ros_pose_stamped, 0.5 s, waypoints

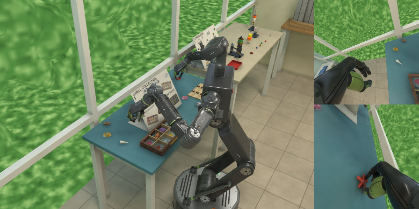R 381 -664 15, 13 -16 -98, 78 63 1, 11, tips 15 28 124, 15 65 126, 6 44 70, -10 39 61, -21 39 55. L 421 381 330, 0 -1 -100, -99 -17 1, 13, tips 15 -33 125, 24 -61 126, 6 -61 126, -10 -41 66, -22 -39 59. Base. Camera -22 1692 1398, 20 -79 -57, -97 -24 0
right_pose: {position: {x: 0.3814, y: -0.6642, z: 0.0152}, orientation: {x: 0.427, y: 0.898, z: -0.042, w: 0.095}}
right_gripper: {position: 0.0111}
right_thumb: {thumb_x: 0.0145, thumb_y: 0.0283, thumb_z: 0.1244}
right_index: {index_x: 0.0149, index_y: 0.0651, index_z: 0.1255}
right_middle: {middle_x: 0.0065, middle_y: 0.0439, middle_z: 0.0696}
right_ring: {ring_x: -0.0096, ring_y: 0.0394, ring_z: 0.0610}
right_little: {little_x: -0.0206, little_y: 0.0390, little_z: 0.0549}
left_pose: {position: {x: 0.4207, y: 0.3814, z: 0.3298}, orientation: {x: 0.765, y: -0.644, z: 0.000, w: 0.004}}
left_gripper: {position: 0.0132}
left_thumb: {thumb_x: 0.0146, thumb_y: -0.0330, thumb_z: 0.1249}
left_index: {index_x: 0.0241, index_y: -0.0610, index_z: 0.1257}
left_middle: {middle_x: 0.0064, middle_y: -0.0613, middle_z: 0.1258}
left_ring: {ring_x: -0.0096, ring_y: -0.0405, ring_z: 0.0661}
left_little: {little_x: -0.0215, little_y: -0.0387, little_z: 0.0594}
base: {forward: 0.0000, left: 0.0000, turn_left: 0.000}

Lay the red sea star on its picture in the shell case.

right_pose: {position: {x: 0.3817, y: -0.6649, z: 0.0427}, orientation: {x: 0.427, y: 0.899, z: -0.042, w: 0.094}}
right_gripper: {position: 0.0000}
right_thumb: {thumb_x: 0.0156, thumb_y: 0.0332, thumb_z: 0.1234}
right_index: {index_x: 0.0159, index_y: 0.0590, index_z: 0.1245}
right_middle: {middle_x: 0.0065, middle_y: 0.0439, middle_z: 0.0658}
right_ring: {ring_x: -0.0100, ring_y: 0.0411, ring_z: 0.0585}
right_little: {little_x: -0.0207, little_y: 0.0400, little_z: 0.0534}
left_pose: {position: {x: 0.4211, y: 0.3807, z: 0.3299}, orientation: {x: 0.765, y: -0.644, z: 0.001, w: 0.005}}
left_thumb: {thumb_x: 0.0147, thumb_y: -0.0322, thumb_z: 0.1250}
left_middle: {middle_x: 0.0064, middle_y: -0.0620, middle_z: 0.1260}
left_ring: {ring_x: -0.0096, ring_y: -0.0406, ring_z: 0.0662}
left_little: {little_x: -0.0214, little_y: -0.0389, little_z: 0.0590}
base: {forward: 0.0000, left: 0.0002, turn_left: 0.000}
